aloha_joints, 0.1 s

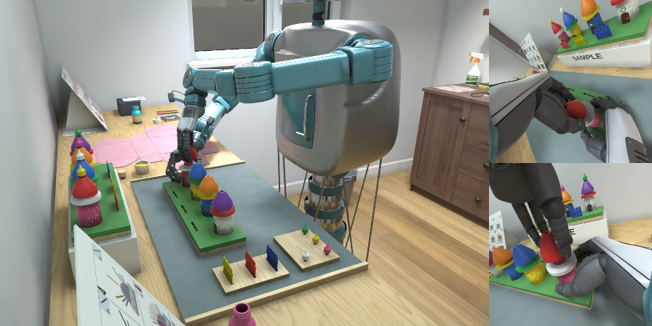R joints 40 38 -64 103 28 -20 90, 492 -13 62, 0 87 -50, 100 0 0, 50, tips 15 15 124, 21 79 125, 4 80 125. L joints 91 -8 -96 74 61 -114 139, 491 -13 131, 0 1 -100, -49 -87 -1, 41, tips 16 -16 124, 21 -71 125, 4 -73 125. Torso joints 296. Base. Camera 753 1012 520, -37 -85 -37, -92 40 -1
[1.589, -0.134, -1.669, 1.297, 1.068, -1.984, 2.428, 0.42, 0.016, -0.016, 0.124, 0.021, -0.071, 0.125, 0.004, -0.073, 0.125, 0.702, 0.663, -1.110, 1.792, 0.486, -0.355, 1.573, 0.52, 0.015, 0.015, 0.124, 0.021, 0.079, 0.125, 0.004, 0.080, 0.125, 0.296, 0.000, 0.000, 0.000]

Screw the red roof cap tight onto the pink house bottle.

[1.588, -0.134, -1.668, 1.297, 1.069, -1.983, 2.426, 0.26, 0.016, -0.030, 0.122, 0.021, -0.064, 0.123, 0.005, -0.067, 0.124, 0.702, 0.663, -1.111, 1.792, 0.486, -0.355, 1.573, 0.52, 0.015, 0.014, 0.124, 0.021, 0.079, 0.125, 0.004, 0.080, 0.125, 0.296, 0.000, 0.000, 0.000]
